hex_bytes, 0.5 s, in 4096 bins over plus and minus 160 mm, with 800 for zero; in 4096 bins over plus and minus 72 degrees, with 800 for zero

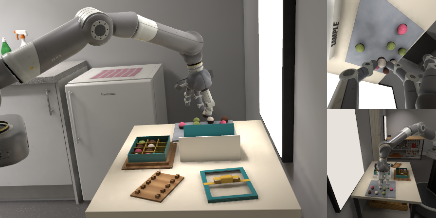R 135 424 1403, 18 97 14, -34 -8 94, 21, tips 0 -23 176, 30 113 166, 0 22 178, -30 115 165. Base. Camera 515, -2 28 96, 100 9 0

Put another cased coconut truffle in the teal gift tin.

C8B60B6568447EC941F508008008008007DB81A8008008008007CF824800800800
